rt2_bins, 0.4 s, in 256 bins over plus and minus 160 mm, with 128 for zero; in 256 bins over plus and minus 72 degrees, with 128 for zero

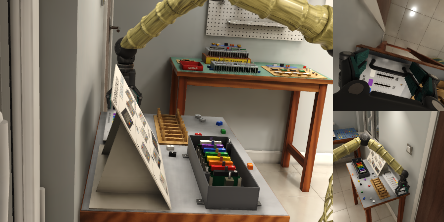R 333 -971 24, -1 1 -100, -58 81 1, 100. Camera 1751 52 517, -83 -48 -28, -52 85 7

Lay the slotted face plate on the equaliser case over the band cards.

0 128 125 125 128 128 128 27
